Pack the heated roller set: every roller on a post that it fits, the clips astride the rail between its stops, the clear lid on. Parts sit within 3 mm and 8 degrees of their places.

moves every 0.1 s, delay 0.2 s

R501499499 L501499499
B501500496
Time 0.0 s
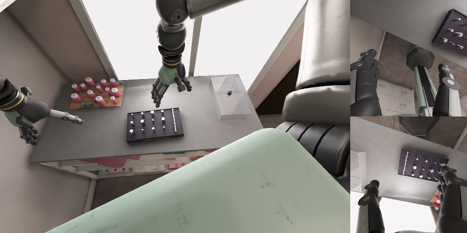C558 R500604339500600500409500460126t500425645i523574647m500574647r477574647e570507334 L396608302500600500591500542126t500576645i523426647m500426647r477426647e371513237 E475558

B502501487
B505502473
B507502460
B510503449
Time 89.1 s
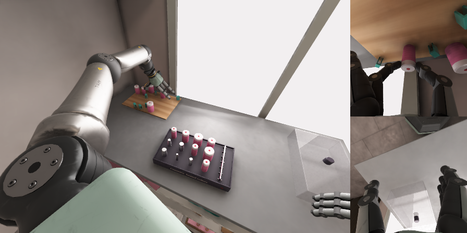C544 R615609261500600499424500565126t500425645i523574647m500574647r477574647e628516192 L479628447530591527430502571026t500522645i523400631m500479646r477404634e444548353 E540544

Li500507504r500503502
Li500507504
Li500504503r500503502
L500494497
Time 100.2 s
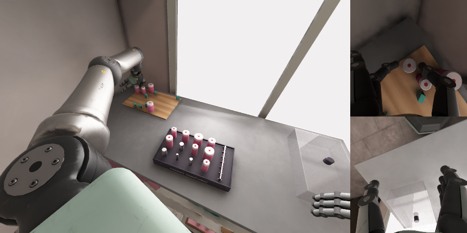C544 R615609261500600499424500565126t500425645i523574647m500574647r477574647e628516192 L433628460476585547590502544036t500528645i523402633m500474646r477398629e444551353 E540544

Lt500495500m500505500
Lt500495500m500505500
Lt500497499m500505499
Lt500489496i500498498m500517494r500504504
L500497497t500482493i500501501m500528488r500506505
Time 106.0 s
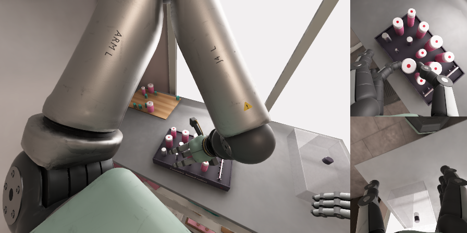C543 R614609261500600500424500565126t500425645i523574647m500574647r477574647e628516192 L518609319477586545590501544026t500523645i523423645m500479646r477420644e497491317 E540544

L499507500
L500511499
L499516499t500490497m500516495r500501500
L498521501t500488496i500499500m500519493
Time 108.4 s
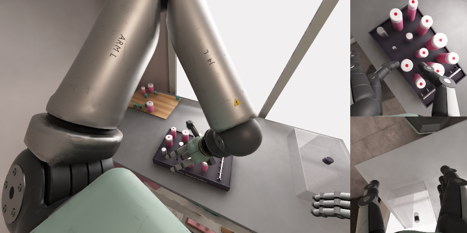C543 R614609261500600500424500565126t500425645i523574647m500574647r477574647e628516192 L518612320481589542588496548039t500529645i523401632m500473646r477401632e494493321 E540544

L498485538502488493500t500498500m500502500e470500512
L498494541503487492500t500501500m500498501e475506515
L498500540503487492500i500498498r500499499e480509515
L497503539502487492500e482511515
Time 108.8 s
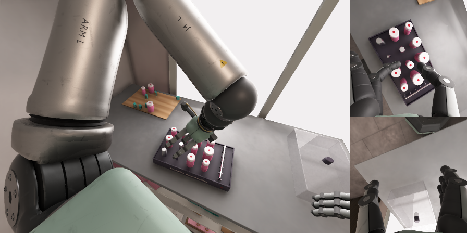C543 R615609261500600500424500565126t500425645i523574647m500574647r477574647e628516192 L517602333483590541577486562034t500527645i523399631m500475646r477399630e478489325 E540544

L496504538502487492500
L495504538503486491500i500497497
L495504537503486491500
L495504537502486491500e482517516
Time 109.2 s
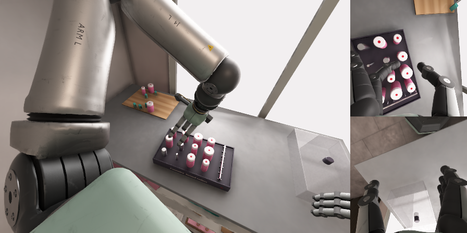C543 R615609261500600500424500565126t500425645i523574647m500574647r477574647e628516192 L516603350486590540561476576036t500528645i523399631m500474647r477398629e469493331 E540544

L494504537502486491500e479522518
L492504537502485491500e479521516
L491504536502485491500e481520513
L490503535502485491500e479523514
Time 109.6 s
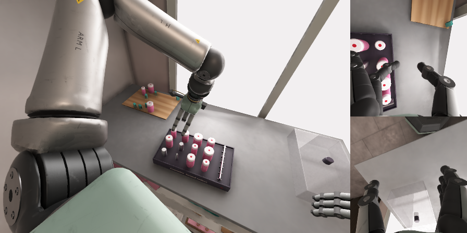C543 R615609261500600500424500565126t500425645i523574647m500574647r477574647e628516192 L514605366489591540539467586036t500528645i523399631m500474647r477398629e460501338 E540544

L489504534502485491500e480523512
L488504535502485490500e480522510
L487503534501485490500e480523509
L485503533501484491500e482522508
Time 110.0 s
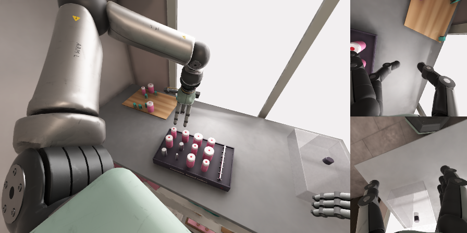C543 R615609261500600500424500565126t500425645i523574647m500574647r477574647e628516192 L510607384493591540511461591036t500528645i523399631m500474647r477398629e449512344 E540544

L484504532501484491500e483523507
L483504532501484491500e483522505
L482503530501485491500e484519503
L481503529501485491500e485520503
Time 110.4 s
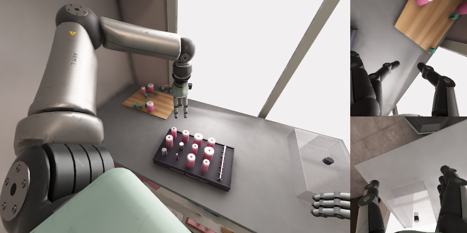C543 R615609261500600500424500565126t500425645i523574647m500574647r477574647e628516192 L504610399496592539483461590036t500528645i523399631m500474647r477398629e440522347 E540544

L479503529501485490500
L478504528500485491500
L477503528500485491500e489516501
L477503527500486491500e490517501
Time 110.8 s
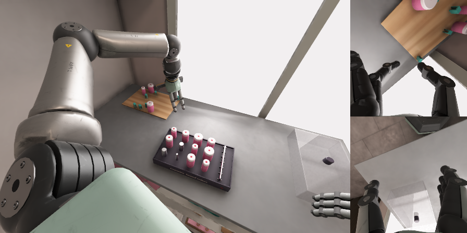C543 R615609261500600499424500565126t500425645i523574647m500574647r477574647e628516192 L495611412500592539458465583036t500528645i523399631m500474647r477398629e433529347 E540544

L475504526500485491500
L474504525500485492500
L474503525500486492500
L472503525500486492500
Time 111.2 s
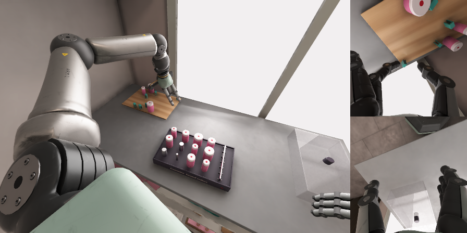C544 R615609261500600499424500565126t500425645i523574647m500574647r477574647e628516192 L486613423503592539438472573036t500528645i523399631m500474647r477398629e429534347 E540544

L470503524499486492500e497512501
L470503523499487492500
L468504524499487492500
L468503524500487492500
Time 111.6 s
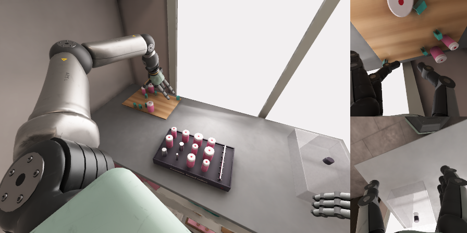C544 R615609261500600499424500565126t500425645i523574647m500574647r477574647e628516192 L474615434506592538421481559036t500528645i523399631m500474647r477398629e427539347 E540544

L468503524500487492500
L465504524499487493500
L464505525498487493500
L468504522499489494500
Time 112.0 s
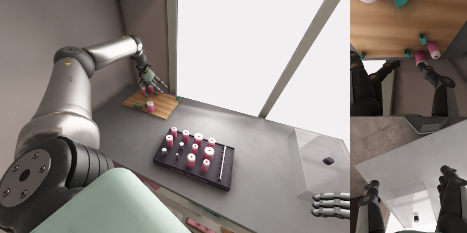C544 R615609261500600499424500565126t500425645i523574647m500574647r477574647e629516192 L458618446510592538408494540036t500528645i523399631m500474647r477398629e429543349 E540544

L473503517500493496500
L484500509500496498500e528509507
L493498503
hold
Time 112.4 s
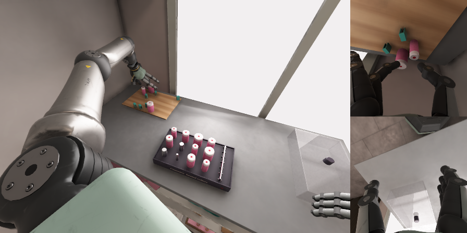C544 R615609261500600499424500565126t500425645i523574647m500574647r477574647e629516191 L446620455513592538404502527036t500528645i523399631m500474647r477398629e442547352 E540544

hold
hold
hold
hold
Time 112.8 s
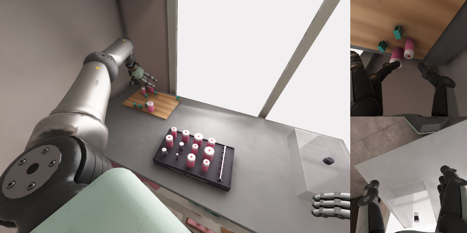C544 R615609261500600499424500565126t500425645i523574647m500574647r477574647e629516192 L445620456512592538403502526036t500528645i523399631m500474647r477398629e443547353 E540544

L501498496
L501497496
hold
hold
hold
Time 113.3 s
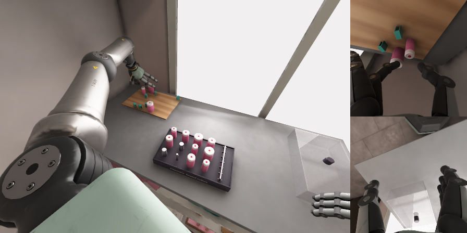C544 R615609261500600499424500565126t500425645i523574647m500574647r477574647e629516192 L445620456512592538403502526036t500528645i523399631m500474647r477398629e441547352 E540544

L500506497
L500512497
L500516497
L501516498t500499500i500498498m500502500
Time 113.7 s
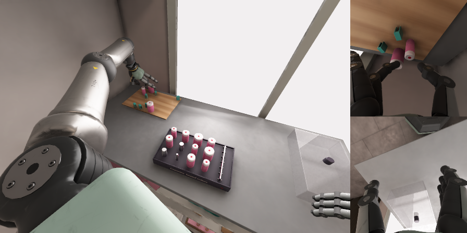C544 R615609261500600499424500565126t500425645i523574647m500574647r477574647e628516192 L445622455512592538403502526036t500528645i523399631m500474647r477398629e441548352 E540544

L500511498t500496500m500505500
L501506498
Lt500496500m500505500
Lt500496500m500505500
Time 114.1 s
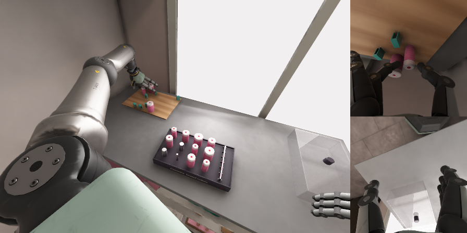C544 R615609261500600499424500565126t500425645i523574647m500574647r477574647e629516192 L445628455512592538403502526031t500526645i523400632m500477647r477398629e441551352 E540544

L500499498t500496500m500505500
L500499498t500496500m500505500
Lt500496500m500505500
Lt500497499m500506498
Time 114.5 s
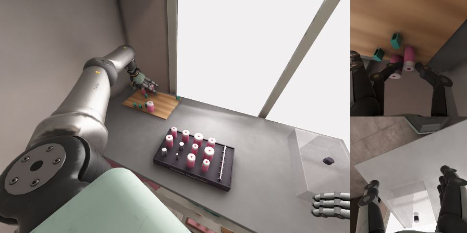C544 R615609261500600499424500565126t500425645i523574647m500574647r477574647e629516192 L445628456512592538403502526022t500522645i523400632m500482647r477398629e441551352 E540544

Lt500490497i500500499m500517493r500503503
Lt500482493i500503502m500528486r500506505
Lt500480491i500506505m500530484r500506505
Lt500479491i500505504m500530485r500506505
Li500504503r500506505
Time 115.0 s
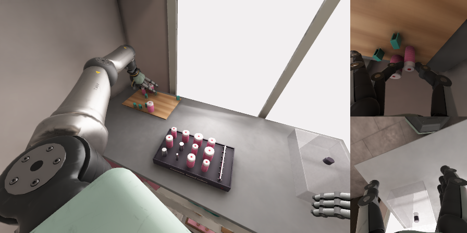C544 R615609261500600499424500565126t500425645i523574647m500574647r477574647e629516192 L445629456512592538403502526019t500521645i523403634m500484646r477399631e441551352 E540544

Li500503502r500507505
Li500503502r500507505
L500497497r500507504
L500489497i500502501r500507504
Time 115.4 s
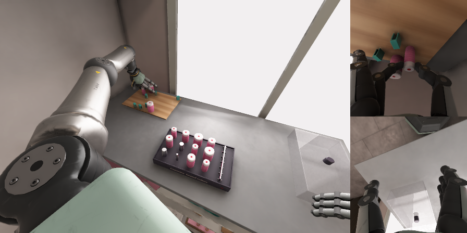C544 R615609261500600499424500565126t500425645i523574647m500574647r477574647e629516192 L445629456512592538403502526018t500520644i523410639m500484646r477408638e441551352 E540544

L502480496500501500500i500502501r500507504
L510471486499505501500i500502501r500507504
L519469474498510503500i500503502r500506503
L526475464497514504500i500504502
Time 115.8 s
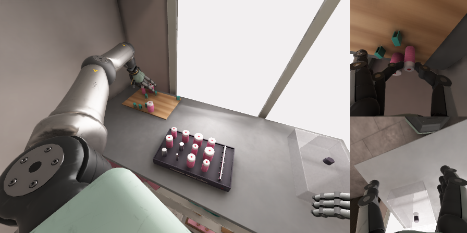C544 R615609261500600499424500565126t500425645i523574647m500574647r477574647e629516191 L445625455513592538404502526018t500520644i523412640m500484646r477415642e440549352 E540544

L531484459497517504500
L533490457496518504500i500502501r500502501
L532493458496518503500i500502501e488493494
L530493459496518503500
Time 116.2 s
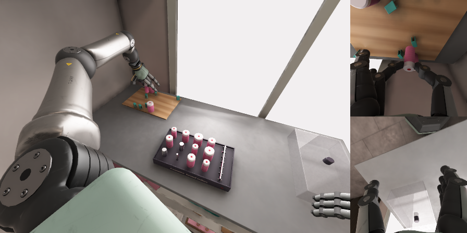C543 R615609261500600499424500565126t500425645i523574647m500574647r477574647e629516192 L456615442515593532410498545018t500520644i523416643m500484646r477421645e426542347 E540544

L528493459497518503500
L526493460497518502500
L525493460496518501500i500502501
L523493460496518501500
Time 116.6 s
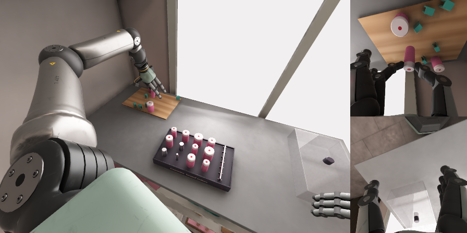C544 R615609261500600499424500565126t500425645i523574647m500574647r477574647e628516192 L469612424517596524426497567018t500520644i523418643m500484646r477422645e420540344 E540544

L522493461497519501500
L521493460497519501500
L520493459497518500500e498495498
L519494458498519499500
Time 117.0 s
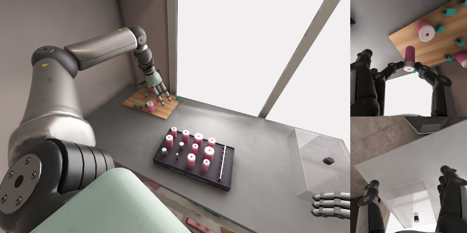C544 R615609261500600499424500565126t500425645i523574647m500574647r477574647e628516192 L480610405521597513450499587018t500520644i523419644m500484646r477422645e416540342 E540544

L518493458498520499500
L516493458498519499500
L515493457497519498500
L514494457498519498500
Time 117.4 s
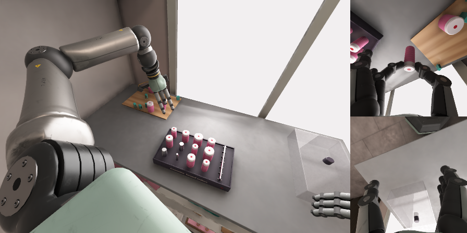C543 R615609261500600499424500565126t500425645i523574647m500574647r477574647e629516192 L489607388523597504477502597018t500520644i523419644m500484646r477422645e414540341 E540544

L513494455498519497500
L511493454498518497500
L510493454498518497500
L510493453499518496500
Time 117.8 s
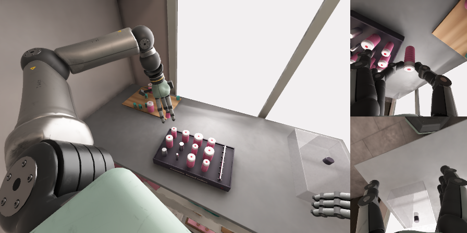C543 R615609261500600499424500565126t500425645i523574647m500574647r477574647e628516192 L495605368527596494505505600018t500520644i523419644m500484646r477422645e411541339 E540544

L510494452499518496500
L509493449499518495500
L509494448498518495500e495499497
L508500448498517495500e496499497
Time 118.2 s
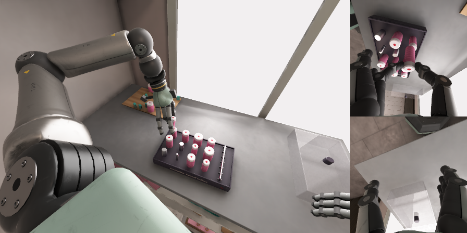C543 R615609261500600499424500565126t500425645i523574647m500574647r477574647e629516192 L498603351529595487528505596018t500520644i523419644m500484646r477422645e409542338 E540544

L508507451499515495500
L505515465499511496500
L502518482499507497500
L501512493499504498500
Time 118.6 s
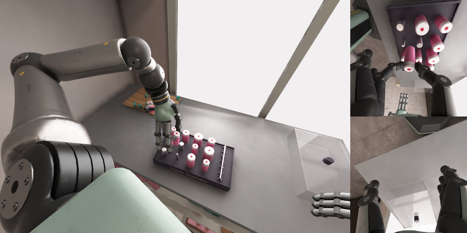C543 R615609261500600499424500565126t500425645i523574647m500574647r477574647e629516192 L502604327531592478553502584018t500520644i523419644m500484646r477422645e407543336 E540544

L500504498500501499500
hold
hold
hold
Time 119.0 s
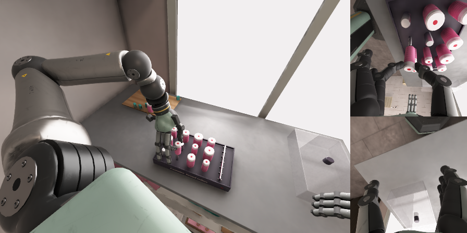C543 R615609261500600499424500565126t500425645i523574647m500574647r477574647e629516192 L503608324532592476558502582018t500520644i523419644m500484646r477422645e406544336 E540544

hold
L500500500
L499500501
L499500500
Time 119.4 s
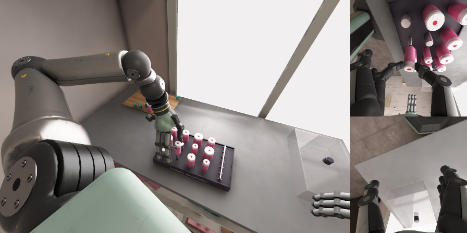C543 R615609261500600499424500565126t500425645i523574647m500574647r477574647e629516192 L503608324532592476557502582018t500520644i523419644m500484646r477422645e406544336 E540544

hold
hold
L499501499
L499503499
L499504498499500500500
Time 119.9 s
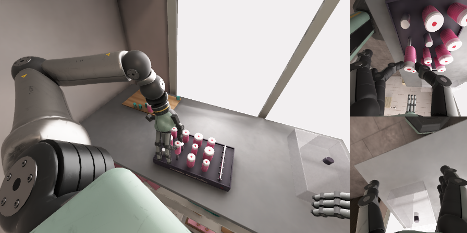C543 R615609261500600499424500565126t500425645i523574647m500574647r477574647e629516192 L503609325532592476557502582018t500520644i523419644m500484646r477422645e406545336 E540544

L500503498
L500504498
L500507499
L500511499
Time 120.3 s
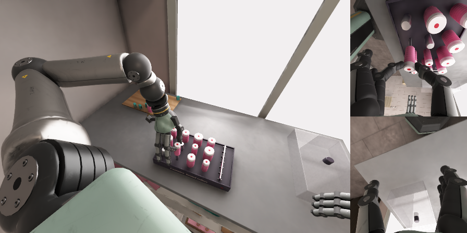C543 R615609261500600499424500565126t500425645i523574647m500574647r477574647e629516192 L503610324532591475557503582018t500520644i523419644m500484646r477422645e406545336 E540544

L499515499
L499518499
L500518499
L500514499
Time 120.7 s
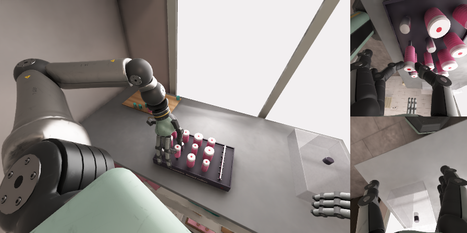C543 R615609261500600499424500565126t500425645i523574647m500574647r477574647e628516192 L502616324532591475557503582018t500520644i523419644m500484646r477422645e406547336 E540544

L500510499t500484494m500523490
L499505499t500495498m500508497
L499502499t500501500m500500501
L500500499m500499500
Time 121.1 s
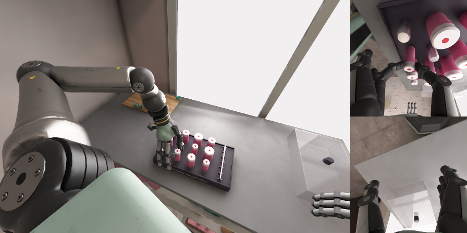C543 R615609261500600499424500565126t500425645i523574647m500574647r477574647e628516192 L503622324532591475557503582018t500520644i523419644m500484646r477422645e407548337 E540544

Lt500501500
Lt500501500m500500499
Lt500503500m500498499
Lt500506500i500493496m500493499r500492496
